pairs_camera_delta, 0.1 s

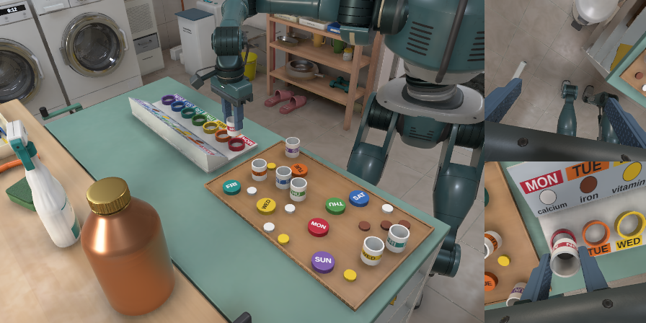R -23 -102 949, 4 78 62, -62 -47 63, 35. L 532 10 531, 5 78 62, -89 -25 38, 110. Base. Camera 596, -5 -78 -62

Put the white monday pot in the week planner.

R: position x=+2 y=+5 z=+3 rotation rx=-0.1 ry=+0.1 rz=+0.0 grip=-2 | base forward=+0 left=+0 turn_left=+0.0
